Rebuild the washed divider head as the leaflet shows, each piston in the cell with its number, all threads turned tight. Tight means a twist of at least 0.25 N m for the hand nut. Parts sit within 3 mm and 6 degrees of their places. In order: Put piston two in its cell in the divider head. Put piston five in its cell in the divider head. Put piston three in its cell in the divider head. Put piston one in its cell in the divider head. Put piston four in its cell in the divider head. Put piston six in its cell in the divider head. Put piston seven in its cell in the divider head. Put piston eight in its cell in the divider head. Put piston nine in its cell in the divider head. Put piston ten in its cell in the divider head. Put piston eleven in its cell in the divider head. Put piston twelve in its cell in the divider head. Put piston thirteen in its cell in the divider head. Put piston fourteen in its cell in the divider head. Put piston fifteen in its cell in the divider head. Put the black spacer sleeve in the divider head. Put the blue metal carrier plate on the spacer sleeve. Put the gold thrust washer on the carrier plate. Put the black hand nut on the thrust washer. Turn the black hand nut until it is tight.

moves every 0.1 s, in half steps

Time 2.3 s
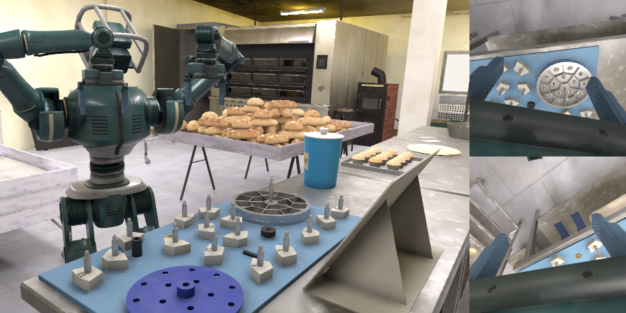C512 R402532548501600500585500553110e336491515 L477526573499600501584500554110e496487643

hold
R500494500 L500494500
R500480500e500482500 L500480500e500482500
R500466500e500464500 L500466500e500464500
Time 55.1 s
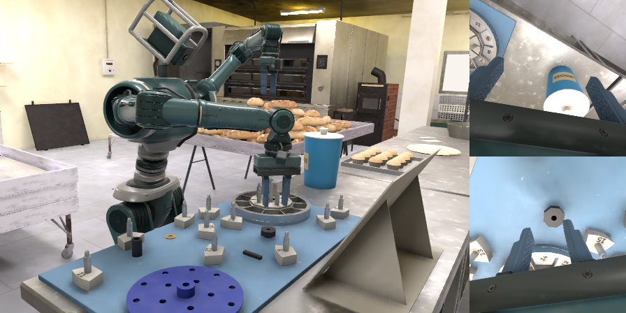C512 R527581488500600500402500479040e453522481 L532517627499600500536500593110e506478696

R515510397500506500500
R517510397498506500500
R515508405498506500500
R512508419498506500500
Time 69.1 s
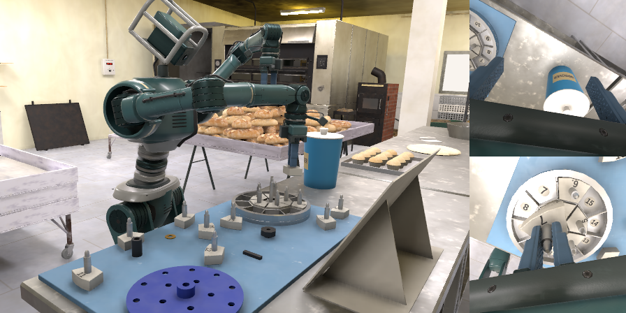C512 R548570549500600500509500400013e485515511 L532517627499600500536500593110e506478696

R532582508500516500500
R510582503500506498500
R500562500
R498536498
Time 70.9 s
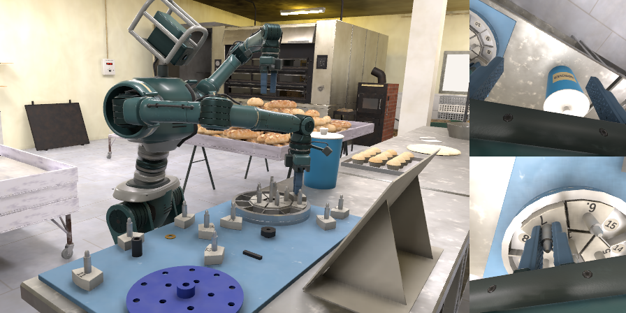C512 R552591550500600500501500400013e488526514 L532517627499600500536500593110e506478696

R500512500
R500510500
R500508500
R500506500
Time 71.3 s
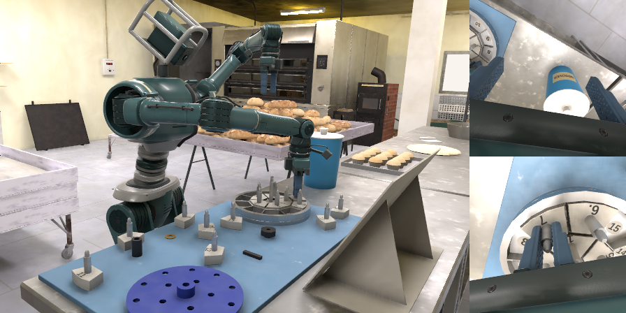C512 R552594550500600500501500400013e488527514 L532517627499600500536500593110e506478696

R500504500
hold
hold
R500500500500500500512
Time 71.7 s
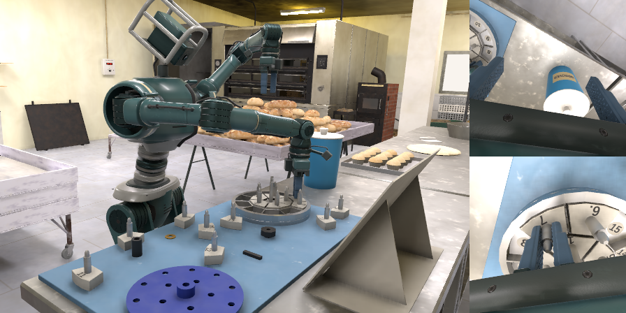C512 R552594550500600500501500400013e488528514 L532517627499600500536500593110e506478696

hold
hold
R500498500
R500484500
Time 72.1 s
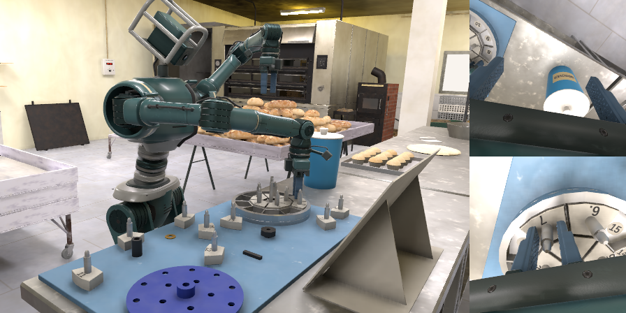C512 R552594550500600500501500400025e488528514 L532517627499600500536500593110e506478696

R498462498
R490432495
R479412490500500500515
R453416477
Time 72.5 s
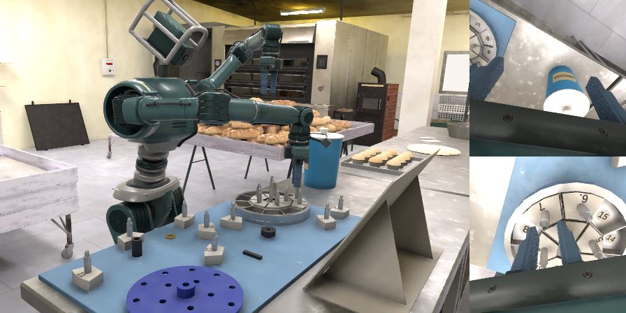C512 R551584549500600500501500400025e486521511 L532517627499600500536500593110e506478696

R428438465
R411466454
R401488451500498502500
R397500451e419490424
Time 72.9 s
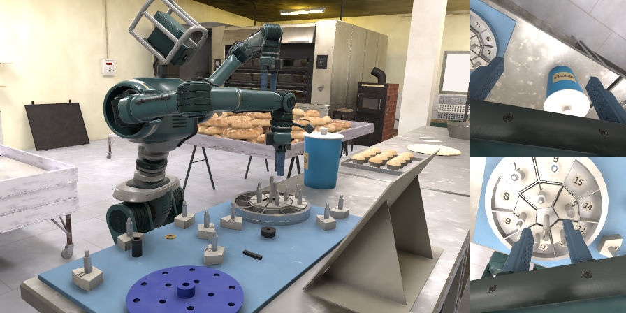C512 R533573541501600500501500400040e473516496 L532517627499600500536500593110e506478696

R395500451
R397500451
R395502451
R397502451
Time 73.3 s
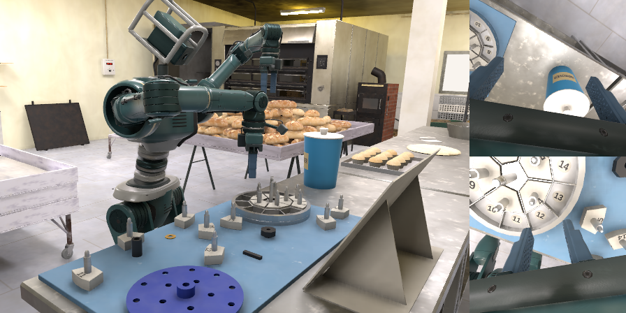C512 R511573531500600500501500400040e455515483 L532517627499600500536500593110e506478696

R397506451
R399516451
R401526451500498500500
R401536453
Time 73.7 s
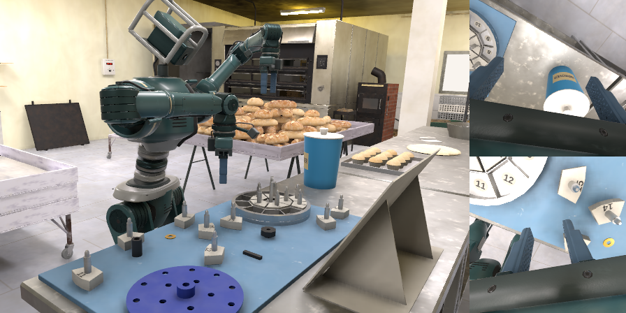C512 R493575523500600500502500400040e432520475 L532517627499600500536500593110e506478696

R403540455
R409534458
R421526460
R442516472
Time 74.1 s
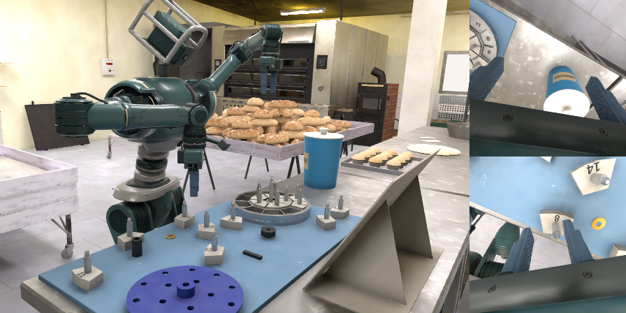C512 R472583513501600500502500400040e407527474 L532517627499600500536500593110e506478696

R465506484
R486500493
hold
hold
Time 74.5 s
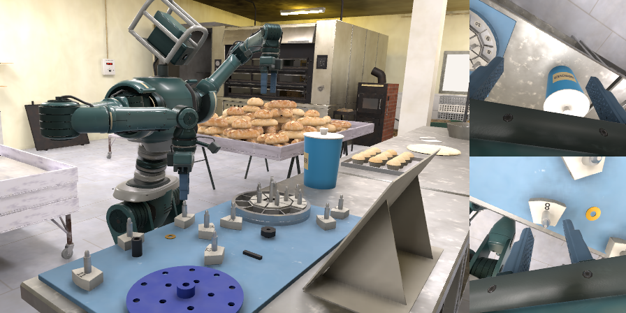C512 R467584511501600501502500400040e401528476 L532517627499600500536500593110e506478696

R500514502498500502495
R498530504498500502491
R498550504
R498562502500500500495
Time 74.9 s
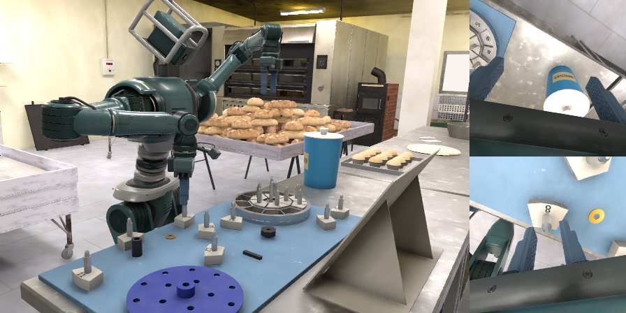C512 R467588511500600499502499400031e402529475 L532517627499600500536500593110e506478696

R500554502
R500536502
R500516500
hold
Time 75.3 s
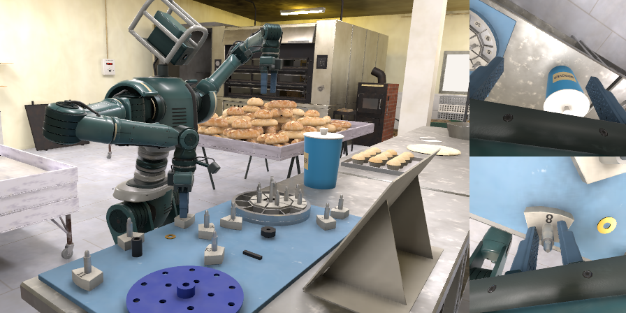C512 R466598512499600499502499400026e403530475 L532517627499600500536500593110e506478696

hold
R500500500500500500474
hold
hold
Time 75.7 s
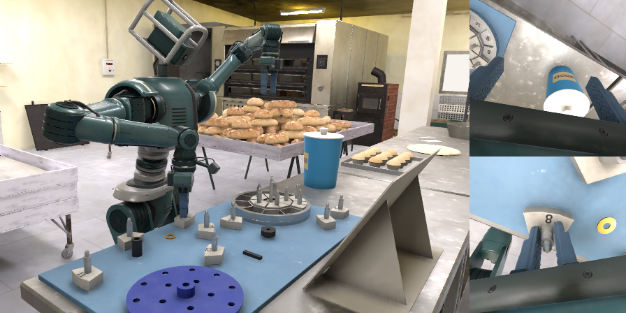C512 R466598512500600499502499400014e403530475 L532517627499600500536500593110e506478696

hold
R500496500
R500482500
R502462500500498500500
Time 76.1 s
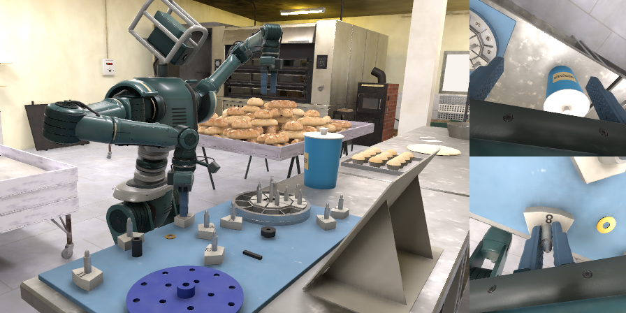C512 R466597512500600499502499400013e403530475 L532517627499600500536500593110e506478696

R504432502500494500500
R510406505500486500500
R519396513500476500500
R535400522500466502500e559462492
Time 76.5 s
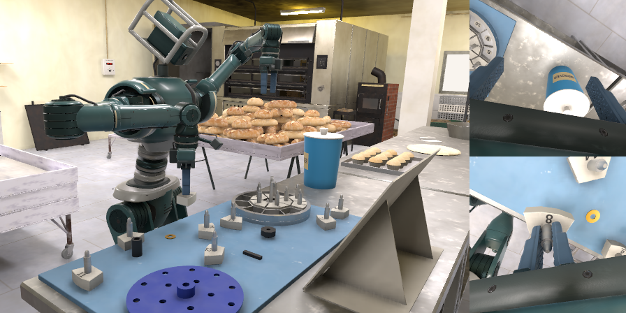C512 R469579513500600500512499401013e405527475 L532517627499600500536500593110e506478696

R554418534500462502500e589450494
R571434545500462500500e604446499
R582464556502462500500e616454508
R590486560502462500500
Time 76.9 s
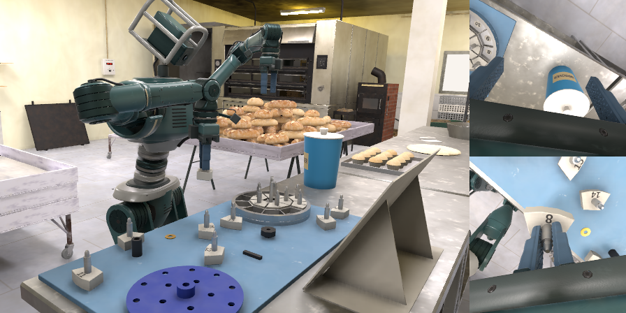C512 R480566520500600499535500406013e425517474 L532517627499600500536500593110e506478696

R594500563500462500500
R594502563500462498500
R594502563502462498500
R592502561502464498500
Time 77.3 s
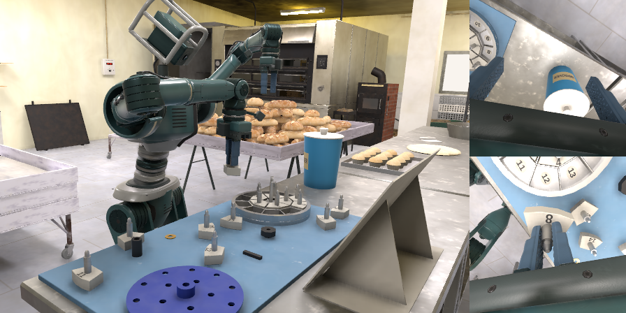C512 R502565534499600500562500422013e450513481 L532517627499600500536500593110e506478696

R592502561500464498500e594492555
R596502561500462498500e590494560
R596502561502462498500e586500566
R594502561502462498500e581504572
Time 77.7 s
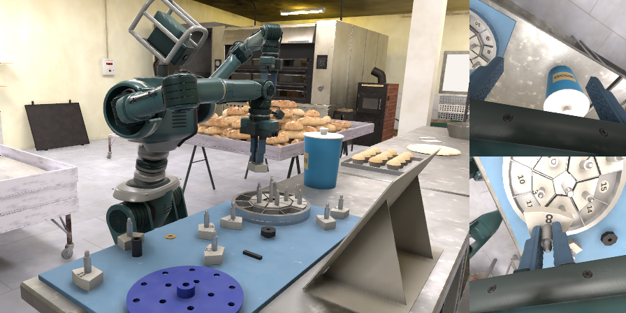C512 R519565545499600499579501439013e469512494 L532517627499600500536500593110e506478696

R594506561500462498500e575510575
R590518558500462498500e569512579
R579544552500466498500e557528570
R565568541502470498500e546542557
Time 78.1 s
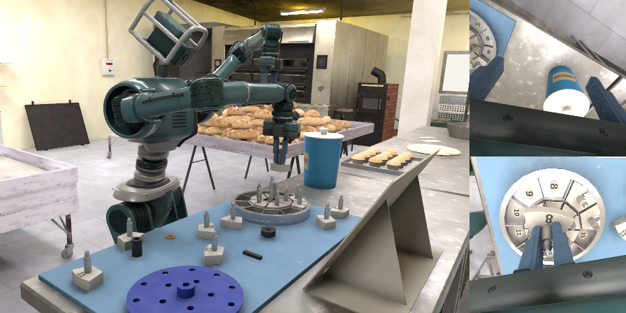C512 R538568557499600500592501462013e484515510 L532517627499600500536500593110e506478696

R539584523500480498500
R516586507500492498500
R502568498
R500540496
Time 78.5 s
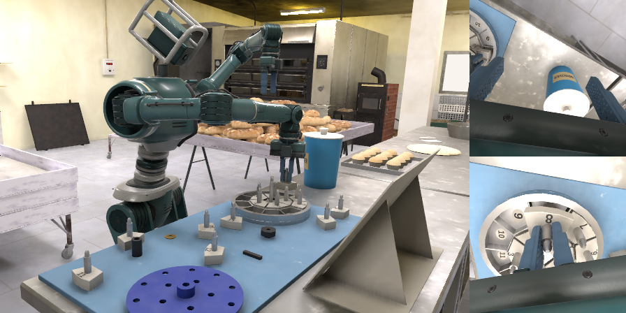C512 R544586562499600500596501473013e488524514 L532517627499600500536500593110e506478696

R500516498
hold
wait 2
R500500500
R500502500
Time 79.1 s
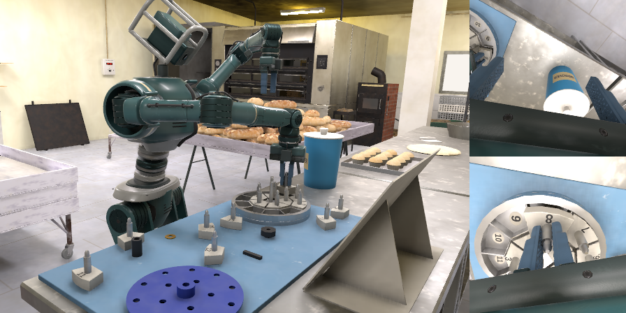C512 R545588561500600500596500473013e488525514 L532517627499600500536500593110e506478696

R500506500
R500508498
R500510498
R500510500
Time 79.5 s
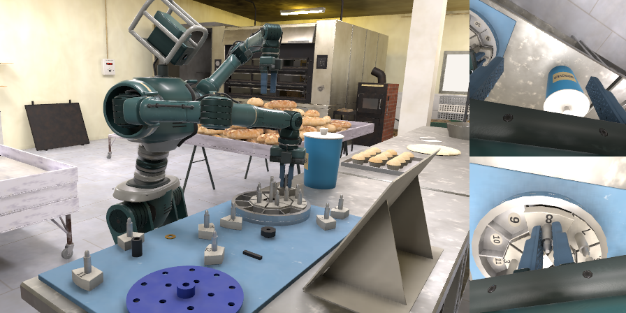C512 R545590561500600500596500473013e488525514 L532517627499600500536500593110e506478696

R500510500
R500510500
R500510500
R500510500
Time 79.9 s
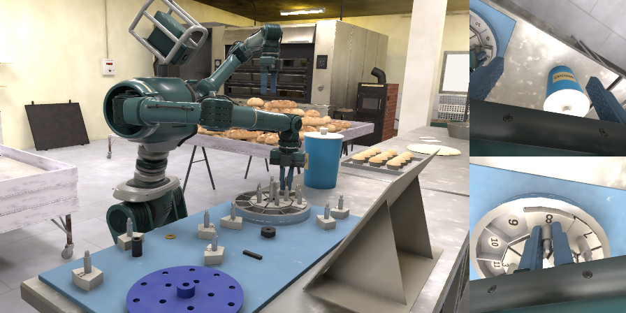C512 R545592561500600500596500473013e488527514 L532517627499600500536500593110e506478696

R500510500
R500510500
R500510500
R500508500
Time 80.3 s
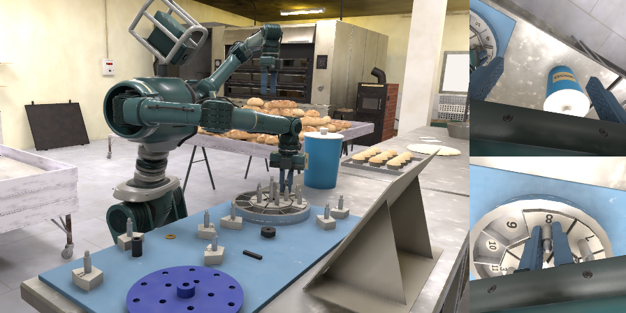C512 R545594561500600500596500473013e488528514 L532517627499600500536500593110e506478696

hold
hold
hold
R500500500502500498512
hold
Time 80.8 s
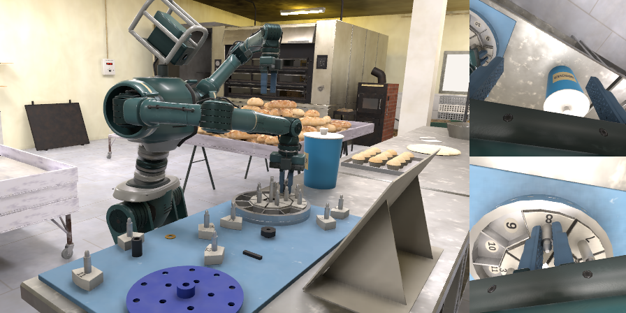C512 R545595561500600500596500473013e488528514 L532517627499600500536500593110e506478696

R500500500
R500498502
R500484502
R500462500
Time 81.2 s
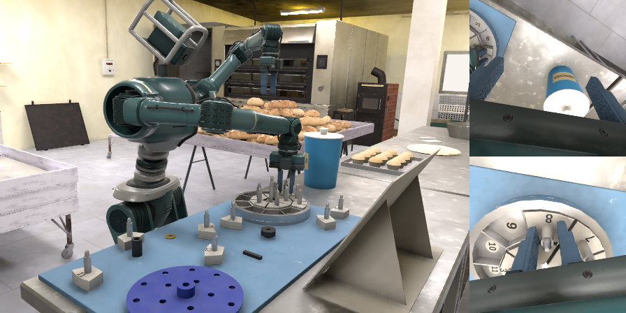C512 R545593561500600501596500473025e488528514 L532517627499600500536500593110e506478696

R496434494
R487414487500500500515
R466416472500504500500
R443436452500508500500
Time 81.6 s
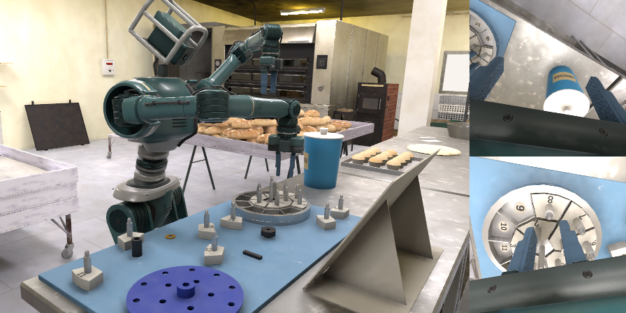C512 R541578559501600501596499472036e485520510 L532517627499600500536500593110e506478696

R424464437500510500500
R417488430500510502500
R415500430500510502500e423492425
R415502430500510502500
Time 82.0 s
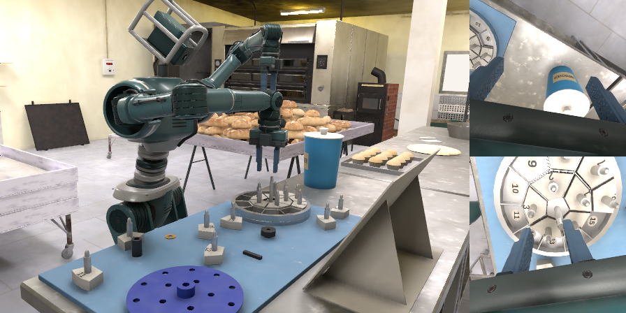C512 R527573547501600501594499466040e471517494 L532517627499600500536500593110e506478696

R413502430500510502500
R413502430500510502500
R415502430500512502500
R415502428500510502500
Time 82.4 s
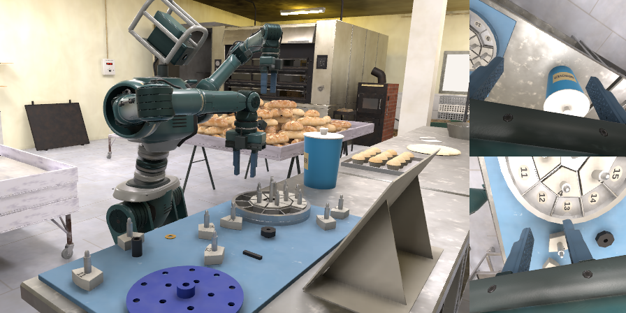C512 R507573531501600501591499458040e451518481 L532517627499600500536500593110e506478696

R413502428500510502500
R413502428500510502500
R415502430498510502500
R415502430498510500500
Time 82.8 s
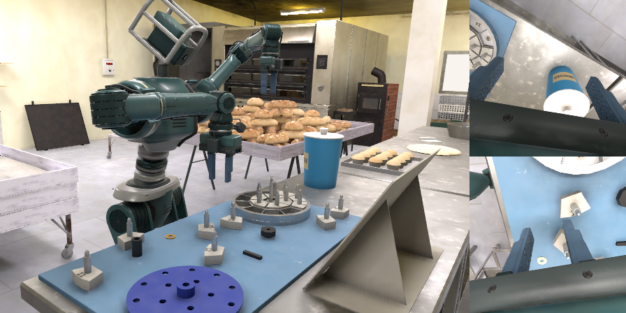C512 R491574518501600501588500453040e427522474 L532517627499600500536500593110e506478696

R415500428500510500500
R413500428500510502500
R413502430500510502500
R414506432500510502500
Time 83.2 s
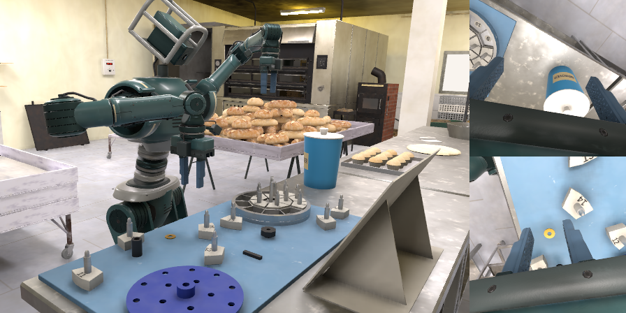C512 R473574504501600501585500447040e401527476 L532517627499600500536500593110e506478696

R415516430500510502500
R418526432498510502500e401534545
R418536432498510502500e406538552
R422538434500510500500e416528554
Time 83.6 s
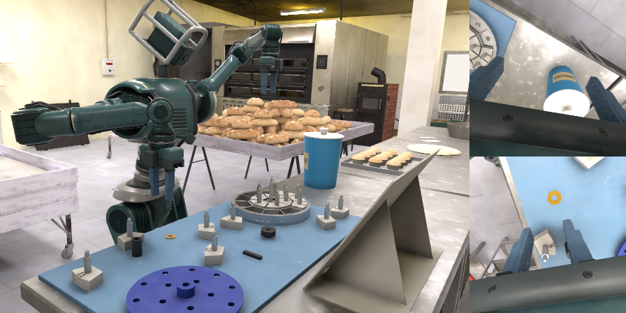C512 R453579489501600501580500440040e379535485 L532517627499600500536500593110e506478696

R426534439500508500500e428518553
R432526445498506502500e445518546
R453512461e464508532
R472504476e483504517
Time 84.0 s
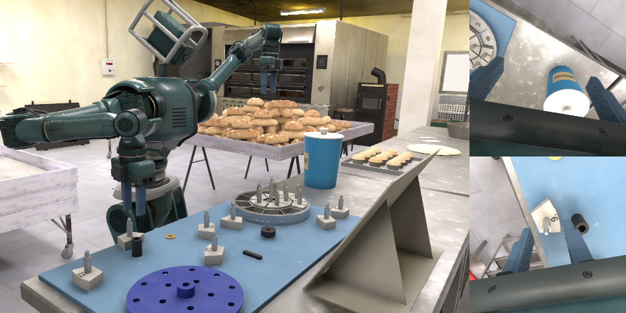C512 R439584478501600501577500437040e367538495 L532517627499600500536500593110e506478696

hold
R498500498500502500500
R500502500
hold
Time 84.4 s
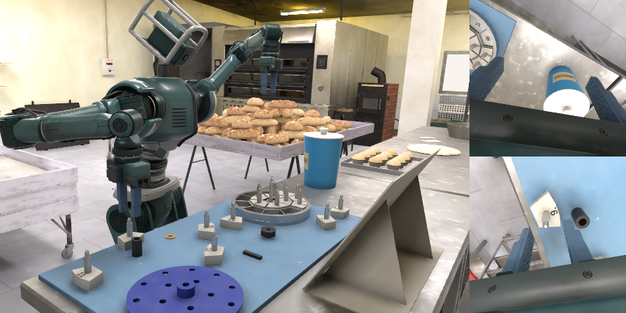C512 R438585476501600501577500436040e366538496 L532517627499600500536500593110e506478696

R500502500500500500495
R498512502500500502500
R498526502498500502491
R498546502
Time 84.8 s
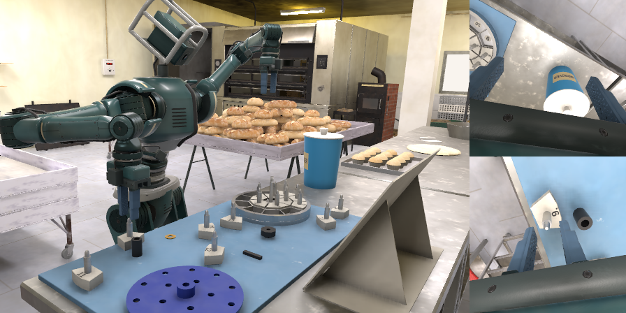C512 R437587477500600500577500436031e366538496 L532517627499600500536500593110e506478696

R498560502500500500495
R498552502
R500534500500500500474e500504500
R500516500
